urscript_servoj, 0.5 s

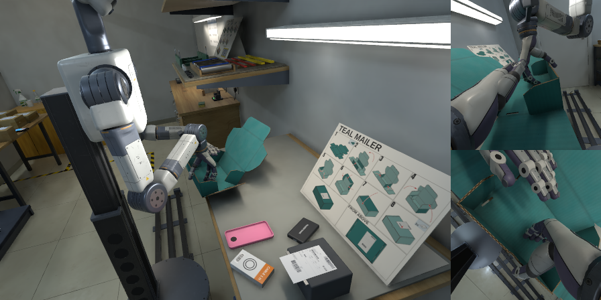R joints 2 8 -45 115 6 -106 28, 286 -24 950, -50 -17 -85, 80 29 -53, 70, tips 14 1 124, 21 83 127, 4 89 124, -13 91 121, -28 92 108. L joints -10 20 -5 93 95 -81 -72, 321 111 947, -23 -63 -74, -35 76 -54, 30, tips 55 -104 75, 27 -143 97, 4 -154 102, -16 -143 98, -38 -128 76. Torso joints 914. Base. Camera 223 -959 1540, 18 87 -45, 96 -26 -11
servoj([0.0429, 0.1454, -0.7810, 2.0021, 0.1063, -1.8429, 0.4835]) # right
rq_move(68) # right
set_thumb([0.014, 0.001, 0.124]) # right
set_index([0.021, 0.083, 0.127]) # right
set_middle([0.004, 0.089, 0.124]) # right
set_ring([-0.013, 0.091, 0.121]) # right
set_little([-0.028, 0.092, 0.108]) # right
servoj([-0.1772, 0.3567, -0.0884, 1.6229, 1.6609, -1.4055, -1.2616]) # left
rq_move(176) # left
set_thumb([0.055, -0.104, 0.075]) # left
set_index([0.027, -0.143, 0.097]) # left
set_middle([0.004, -0.154, 0.102]) # left
set_ring([-0.016, -0.143, 0.098]) # left
set_little([-0.038, -0.128, 0.076]) # left
set_torso([0.914])
set_base([0.000, 0.000, 0.0000])

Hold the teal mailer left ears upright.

servoj([0.0555, 0.1354, -0.7763, 1.9627, 0.1142, -1.8497, 0.4786]) # right
rq_move(50) # right
set_thumb([0.015, 0.004, 0.125]) # right
set_index([0.021, 0.095, 0.126]) # right
set_middle([0.004, 0.096, 0.125]) # right
set_ring([-0.013, 0.092, 0.121]) # right
set_little([-0.028, 0.093, 0.108]) # right
servoj([-0.2115, 0.3199, -0.0756, 1.5549, 1.6516, -1.3694, -1.5345]) # left
set_middle([0.004, -0.153, 0.103]) # left
set_ring([-0.019, -0.145, 0.098]) # left
set_little([-0.040, -0.121, 0.088]) # left
set_torso([0.913])
set_base([0.000, 0.000, 0.0001])
